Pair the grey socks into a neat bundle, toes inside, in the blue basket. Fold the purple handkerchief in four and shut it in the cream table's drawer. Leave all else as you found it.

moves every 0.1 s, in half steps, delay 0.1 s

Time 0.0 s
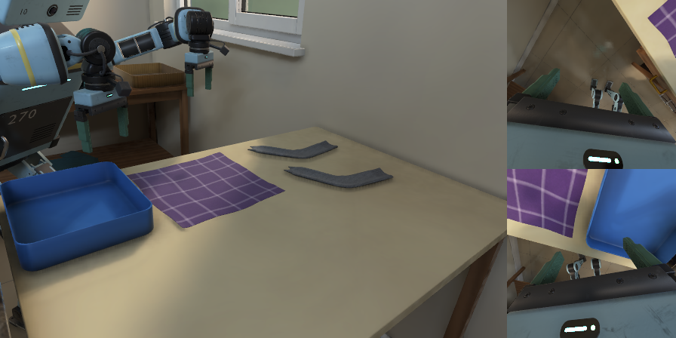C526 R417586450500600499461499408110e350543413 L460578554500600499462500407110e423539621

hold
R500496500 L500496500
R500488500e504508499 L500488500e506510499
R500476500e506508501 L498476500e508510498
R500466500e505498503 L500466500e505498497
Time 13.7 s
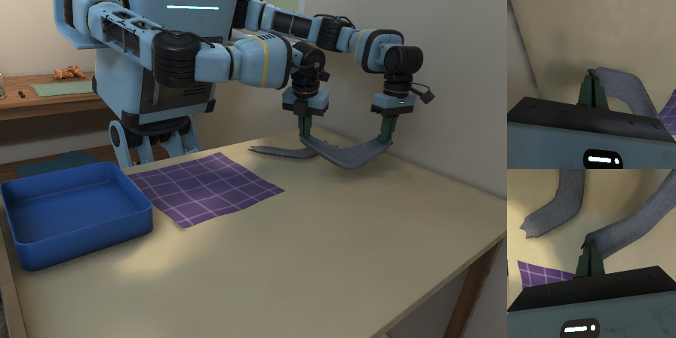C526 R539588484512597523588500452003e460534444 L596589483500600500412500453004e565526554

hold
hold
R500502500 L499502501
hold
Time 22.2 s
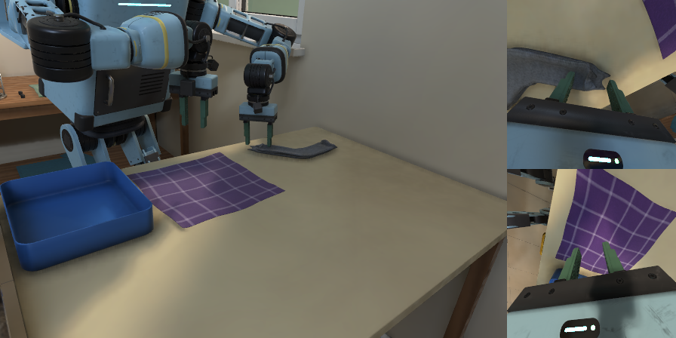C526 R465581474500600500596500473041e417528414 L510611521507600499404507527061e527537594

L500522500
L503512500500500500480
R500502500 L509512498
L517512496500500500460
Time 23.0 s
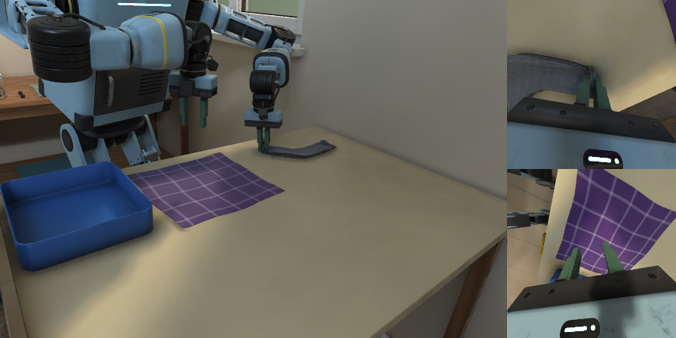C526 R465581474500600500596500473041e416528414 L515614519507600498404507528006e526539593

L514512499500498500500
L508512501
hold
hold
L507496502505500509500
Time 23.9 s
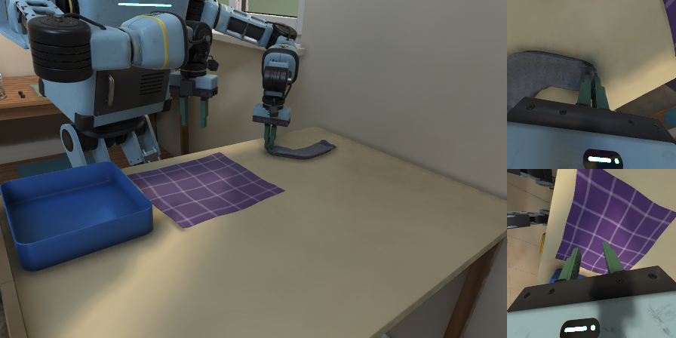C526 R466581474500600500596500473041e417528414 L520610519496600501403495526005e527535592

L546478494506474536500
L549494494505474535500
L547506495502474532500
L545516495502474529500
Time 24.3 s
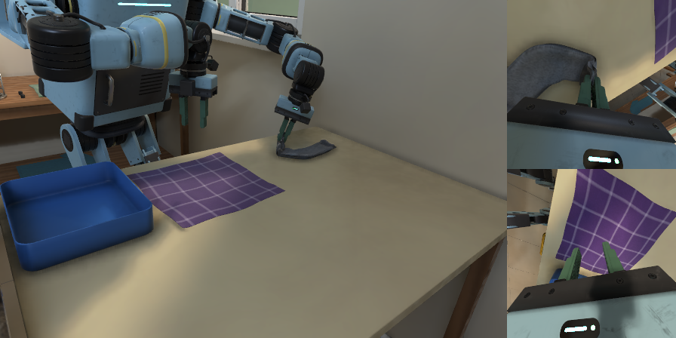C526 R465581474500600500596500473041e416528414 L529605518469595502405468508005e528535589

L540522496500476526500
L533524497499480521500
L529518498500484516500
L516510498501492507500
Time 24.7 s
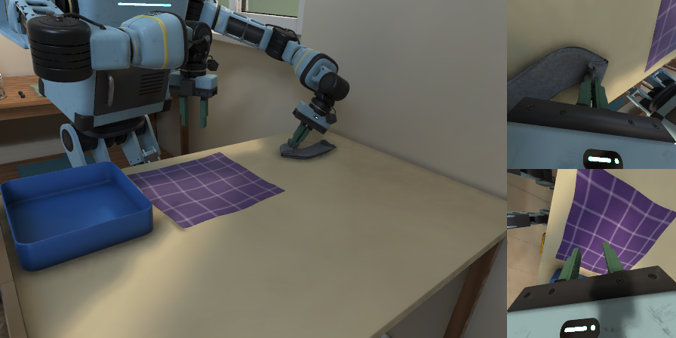C526 R465581474500600500596500473041e416528414 L538609517450587494414450492005e527539583

hold
hold
hold
hold
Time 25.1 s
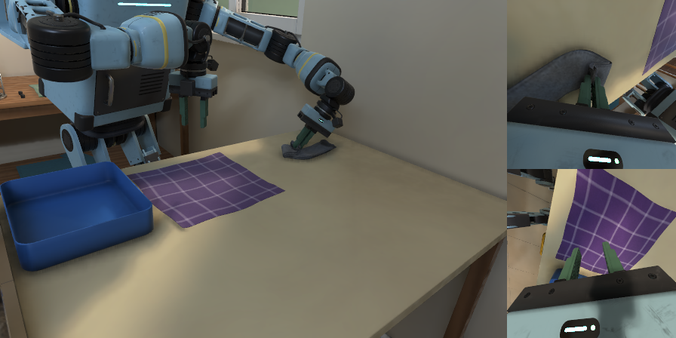C526 R465581474500600500596500473041e416528414 L540610517448585493416447489005e527540581

L500498500500500500525
L500496500
L500496500
L501498502
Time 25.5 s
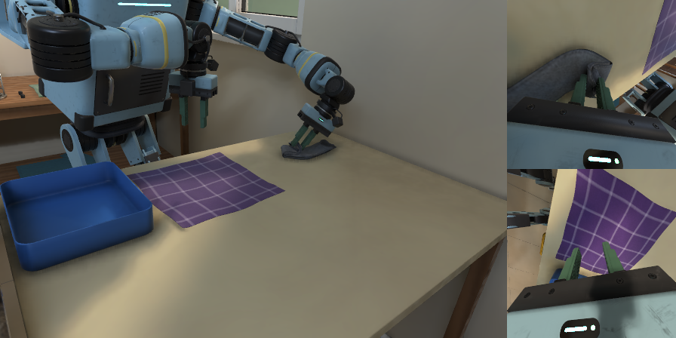C526 R465581474500600500596500473041e416528414 L540609517448585493416447489026e527540581

L507498502501500489500
L517498502503500478500
L534498504505500471500
L549496507505498471500
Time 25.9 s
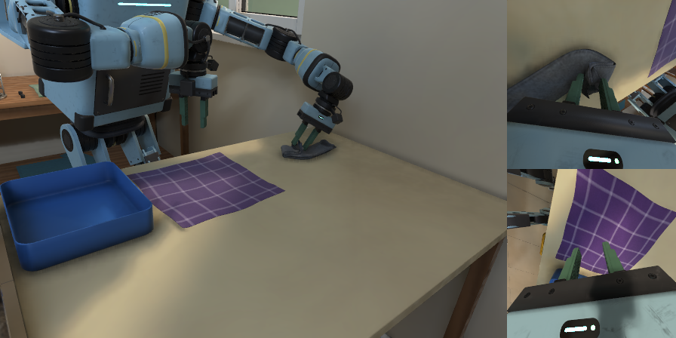C526 R465581474500600500596500473041e416528414 L543609518458590494410457488030e527539583

L552482504501500476500e508472504
L548466505502500483503
L540446509503496490500
L532442515503490495508
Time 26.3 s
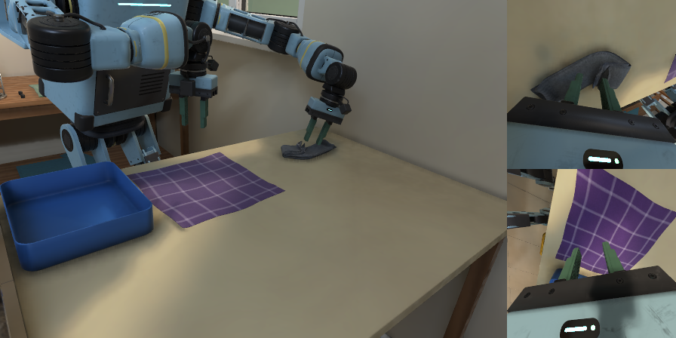C526 R465581474500600500596500473041e416528414 L554603519473596496405472487033e529533584

L538460528505476491500
L547486542507460487507
L552502553507450484500
L553510557508446481500
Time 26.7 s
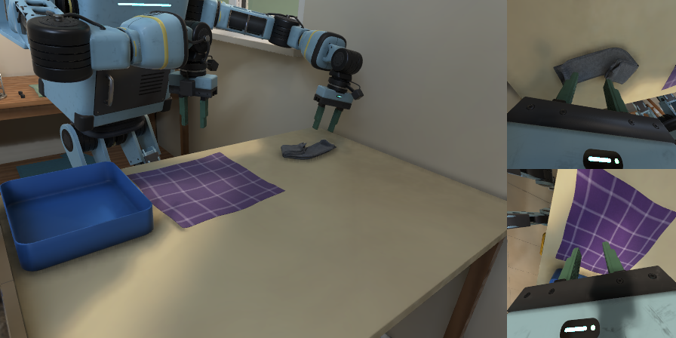C526 R465581474500600500596500473041e416528414 L564596528484599495410483459048e529528592

L548512551506452482500
L536510538504464486500
L519506521502480493500e500492513
L505502506502494499503
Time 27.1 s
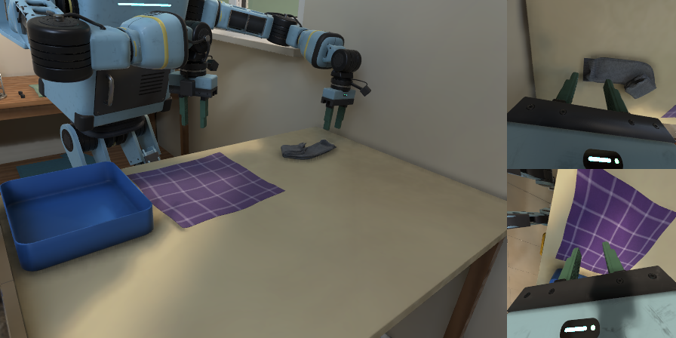C526 R465581474500600500596500473041e417528414 L572599537495600495424493436048e528527598

L500498500500498500500
L500500500
hold
hold
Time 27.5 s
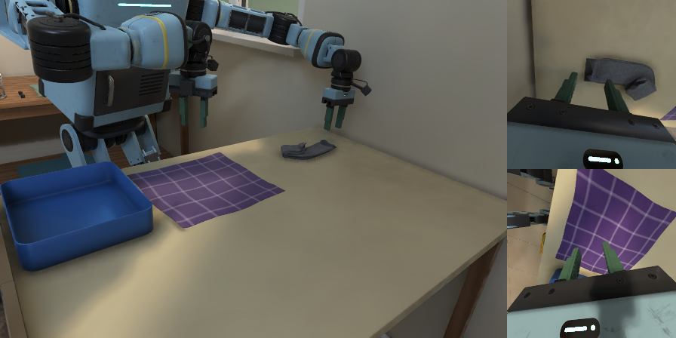C526 R465581474500600500596500473041e417528414 L572598537495600495424493435051e528527598

hold
L495526497
L489552493
L489558493
L492550493
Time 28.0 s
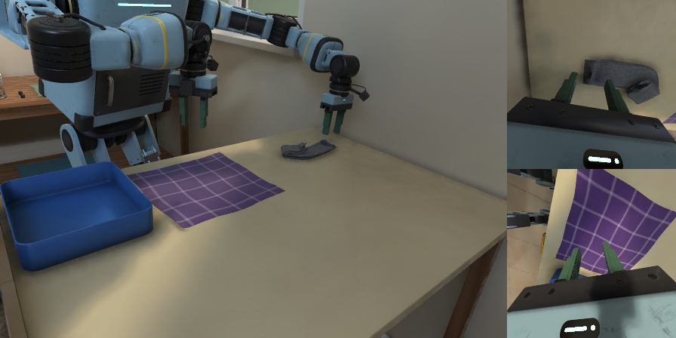C526 R465581474500600500596500473041e417528414 L571604536495600495424493435051e528530597

L495544497
L497536500
L500522500
L500512500500500500483
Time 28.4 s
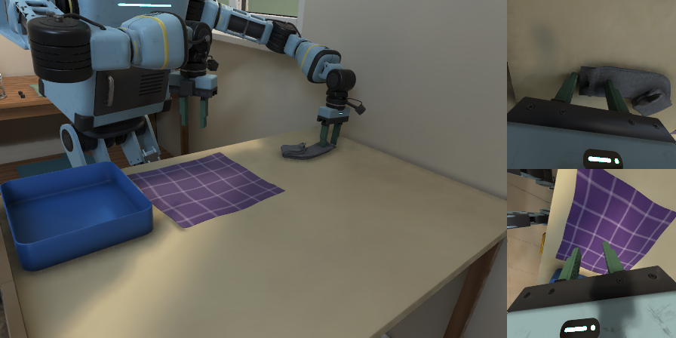C526 R465581474500600500596500473041e417528414 L570614535495600495424493435051e527534594

L496510495
L487510490498502501468
L483508488
L487510493503500500490
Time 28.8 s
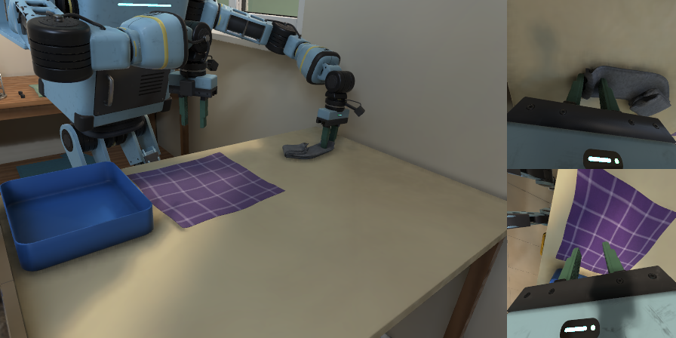C526 R465581474500600500596500473041e417528414 L569614534495600495424493436021e527534594

L487510490503500500492
L485510491501500502494
L489510493
L493510498
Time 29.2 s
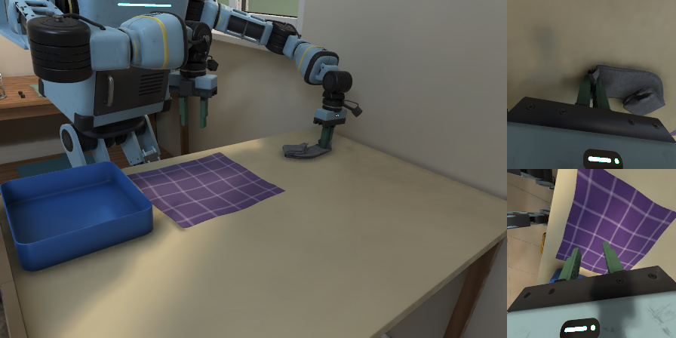C526 R465581474500600500596500473041e417528414 L566614532495600495424493435007e527535594

L496510501500500500500
hold
hold
L492494499505504496500
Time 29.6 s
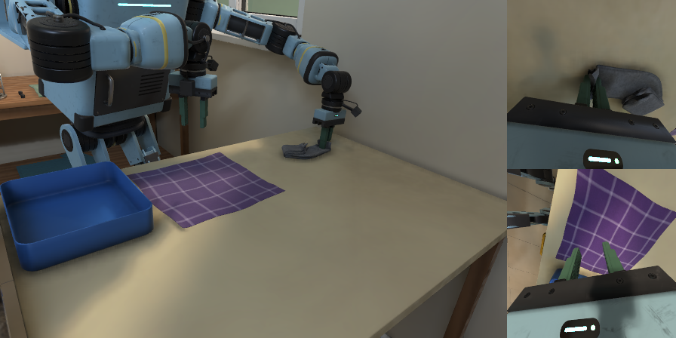C526 R465581474500600500596500473041e417528414 L566614531495600495424493435007e527535594

L485476494508506491500e504480502
L481456489512508486500e505470503
L476444489513510482500e505468503
L466450486515516480500
